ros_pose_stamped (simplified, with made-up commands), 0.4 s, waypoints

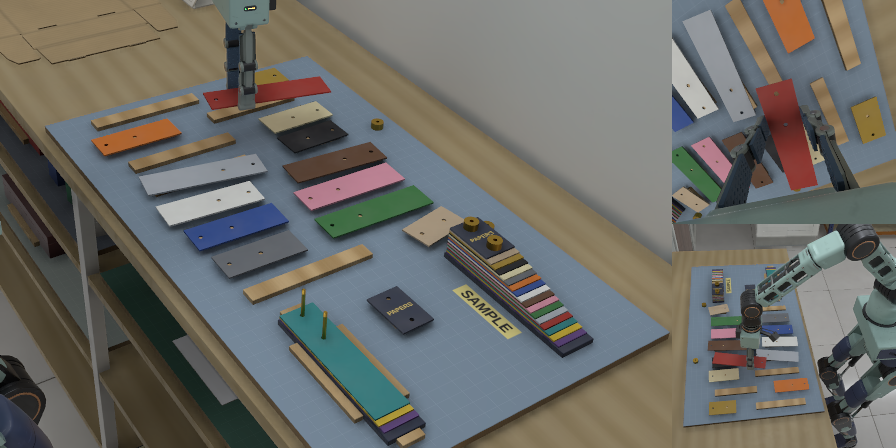R 539 105 109, 0 0 -100, 21 98 0, 49. Base. Camera -142 -1113 894, 47 65 -60, 83 -55 5
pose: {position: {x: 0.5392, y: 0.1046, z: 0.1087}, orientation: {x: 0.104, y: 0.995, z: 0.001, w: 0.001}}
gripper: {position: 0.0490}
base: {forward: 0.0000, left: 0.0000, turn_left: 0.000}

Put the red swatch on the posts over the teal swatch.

pose: {position: {x: 0.4962, y: -0.0339, z: 0.1094}, orientation: {x: 0.304, y: 0.953, z: -0.001, w: 0.000}}
gripper: {position: 0.0453}
base: {forward: -0.0001, left: -0.0001, turn_left: 0.000}
